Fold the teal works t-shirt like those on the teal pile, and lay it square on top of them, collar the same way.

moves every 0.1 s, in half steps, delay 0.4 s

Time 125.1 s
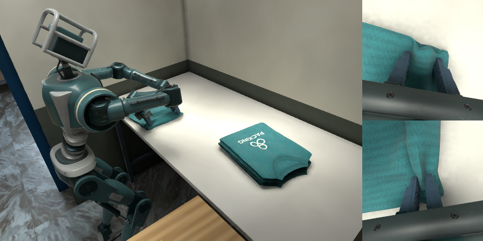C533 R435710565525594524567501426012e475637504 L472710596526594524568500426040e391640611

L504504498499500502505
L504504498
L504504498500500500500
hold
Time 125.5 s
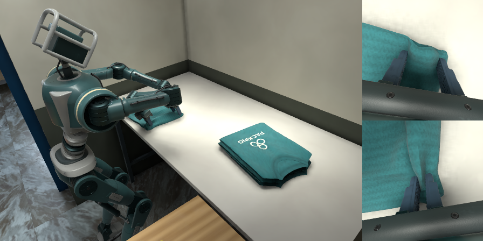C533 R435710565525594524567501426012e475637504 L473710595525594524567500426050e392641610

L501504498
hold
hold
L500498500500500500503
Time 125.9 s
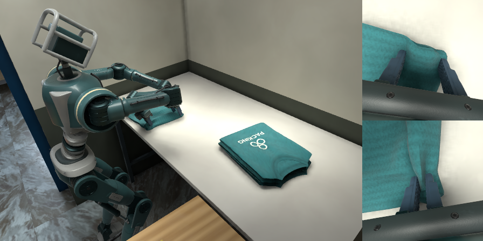C533 R435710565525594524567500426012e475637504 L474710594525594523567500426054e392641609

L500488500498500499503
L502480501
L500476503
L498480503500502500505
L492488507
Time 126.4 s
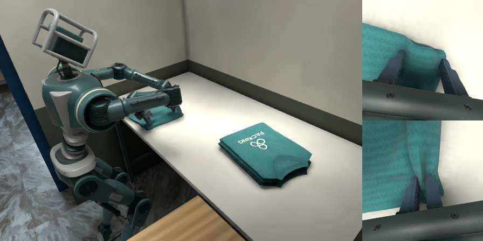C533 R435710565525594524567501426012e475637504 L474710594525594524567501426057e393641609

L491492508500500500505
L490494513
L488496511500500500505
L490498513
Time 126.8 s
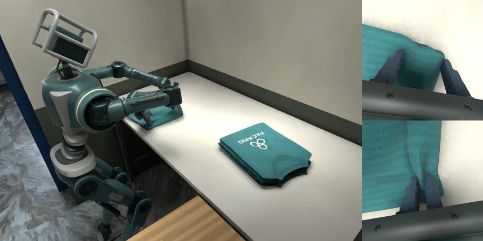C533 R435710565525594524567501426012e475637504 L474706594526594523567500426062e392639610

L494500508
L496502505
L499504502
L499508502
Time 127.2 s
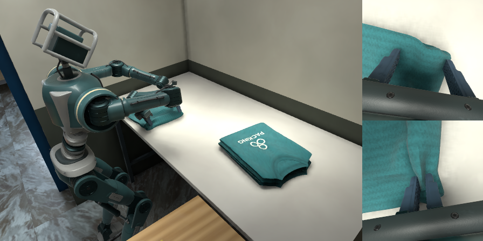C533 R435710565525594524567501426012e475637504 L471704597526594523567500426072e389638613

L500510500
L499512502
L500516500
L500518500
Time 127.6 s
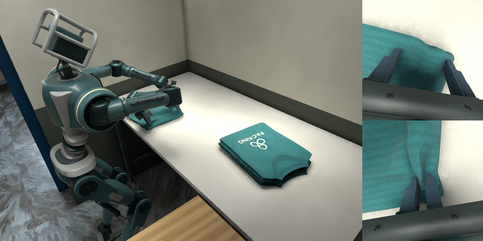C533 R435710565525594523567501426012e475637504 L470705598526594523567500426072e388638614

L498518499
L500512500
hold
L500502500
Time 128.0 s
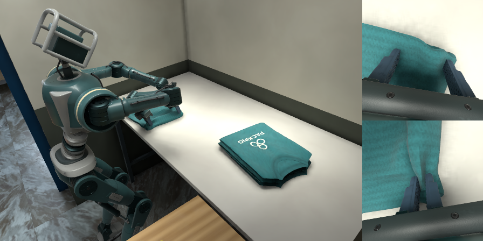C533 R435710565525594523567501426012e475637504 L470708598526594523567500426072e388639613

hold
hold
L502504501
L502506501
L502506501
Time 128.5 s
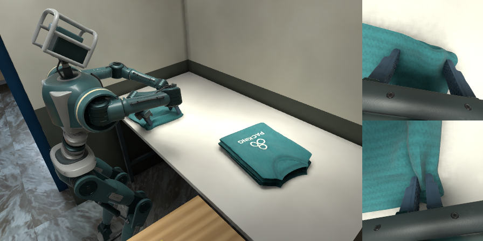C533 R435710565525594524567501426012e475637504 L470709598526594523567500426072e388641613

L502506501
L502508501
hold
L502508501
L502508501500500500494
L500508503
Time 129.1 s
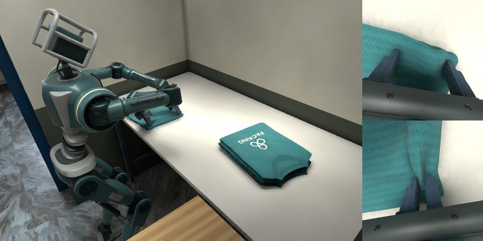C533 R435710565525594524567501426012e475637504 L470710598526594523567500426072e388641613

L499510504500500500490
L498510503
L498508503498500499493
L496510505
L498510503499500502495
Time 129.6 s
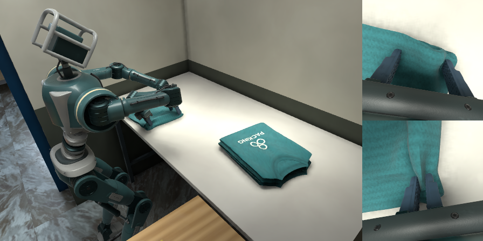C533 R435710565525594524567501426012e475637504 L471710598526594523567500426067e389641613

L496510505499500502500
L498510503500500500493
L496512505
L498510503497500500494
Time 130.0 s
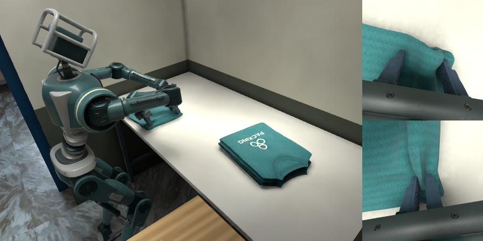C533 R435710565525594524567501426012e475637504 L470710599526594523567499426056e388641613

L498512503
L498512503499500502494
L496512505
L496512505500500500493
